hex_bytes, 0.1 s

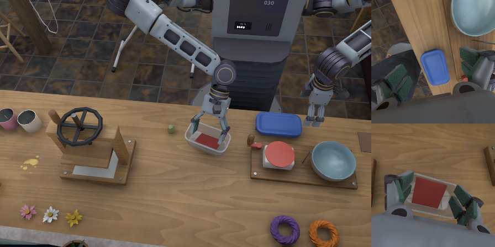R 45 978 572, -25 80 -54, -91 1 42, 92. L 397 926 632, -1 100 0, -12 0 -99, 112. Camera 1913, -3 84 54, 100 3 0

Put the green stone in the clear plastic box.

83E8A47B18047487E24348067FD800800800800000
